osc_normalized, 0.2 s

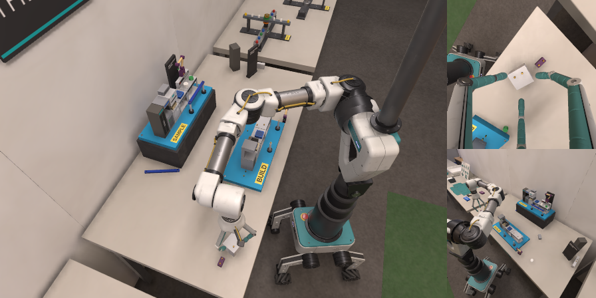R 507 227 90, -1 -1 -100, 97 -24 -1, 74, tips 0 -44 199, 38 21 199, -38 22 199. Base. Camera 523 585 1084, 0 -60 -80, -100 5 -3

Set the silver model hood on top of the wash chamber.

[0.005, 0.022, -0.028, 0.000, 0.000, 0.000, 0.14, 0.000, 0.000, 0.000, 0.000, 0.000, 0.000, 0.000, 0.000, 0.000, 0.000, 0.000, 0.000]
